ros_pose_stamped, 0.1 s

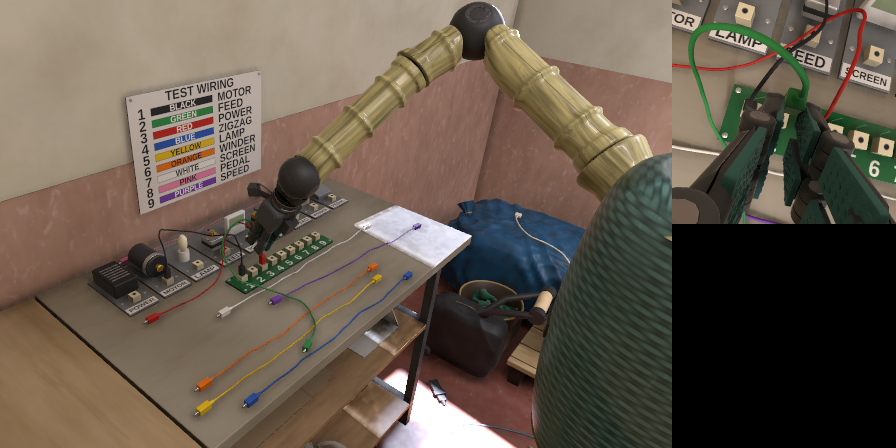R 833 -124 116, 48 -10 -87, -20 -98 0, 12. Base. Camera 238 750 773, 36 -79 -50, -89 -46 7
pose: {position: {x: 0.8335, y: -0.1242, z: 0.1160}, orientation: {x: 0.962, y: -0.096, z: 0.253, w: 0.025}}
gripper: {position: 0.0119}
base: {forward: 0.0000, left: 0.0000, turn_left: 0.000}

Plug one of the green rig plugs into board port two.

pose: {position: {x: 0.8321, y: -0.1263, z: 0.0987}, orientation: {x: 0.962, y: -0.094, z: 0.256, w: 0.024}}
gripper: {position: 0.0001}
base: {forward: -0.0002, left: 0.0000, turn_left: 0.000}
